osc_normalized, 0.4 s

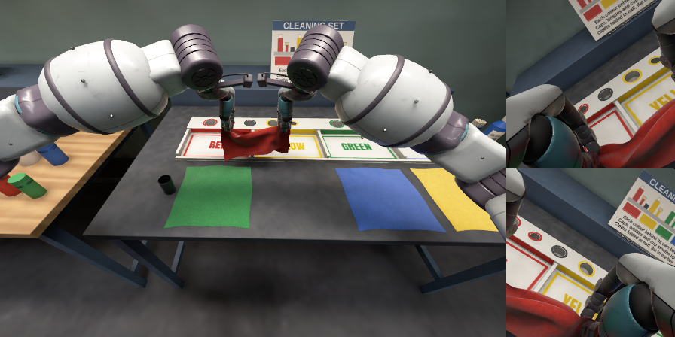R 745 -101 176, -1 0 -100, 100 -5 -1, 0, tips 23 52 151, 31 70 154, 6 70 154. L 750 83 178, 1 0 -100, -100 4 -1, 0, tips 22 -54 150, 30 -67 153, 6 -68 153. Base. Head 0 46. Camera 241 0 502, 70 0 -72, 0 -100 0

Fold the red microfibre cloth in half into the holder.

[0.203, 0.221, 0.012, -0.001, -0.009, 0.007, 1.00, 0.000, 0.000, 0.000, 0.000, 0.000, 0.000, 0.000, 0.000, 0.000, 0.191, 0.218, 0.002, -0.012, 0.007, 0.013, 1.00, 0.000, 0.000, 0.000, 0.000, 0.000, 0.000, 0.000, 0.000, 0.000, 0.000, 0.000, 0.000, 0.000, 0.000]
